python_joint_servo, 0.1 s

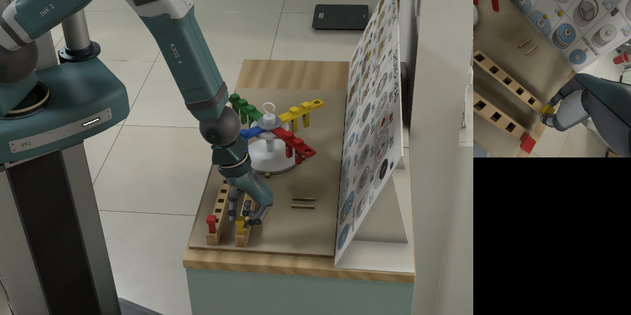R joints -43 45 116 4 -7, 375 306 72, -23 -31 -92, 61 70 -39, 5, tips 15 31 124, 16 59 125, 7 44 68. Torso joints 734. Base. Camera 1385 -233 1061, -71 38 -59, 51 86 -6
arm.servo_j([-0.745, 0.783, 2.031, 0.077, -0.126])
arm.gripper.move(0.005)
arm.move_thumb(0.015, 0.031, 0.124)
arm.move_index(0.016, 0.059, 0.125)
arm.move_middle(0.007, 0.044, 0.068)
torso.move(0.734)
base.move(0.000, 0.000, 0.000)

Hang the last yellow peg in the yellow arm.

arm.servo_j([-0.744, 0.751, 2.044, 0.096, -0.127])
arm.gripper.move(0.000)
arm.move_thumb(0.016, 0.039, 0.121)
arm.move_index(0.017, 0.050, 0.122)
arm.move_middle(0.007, 0.044, 0.065)
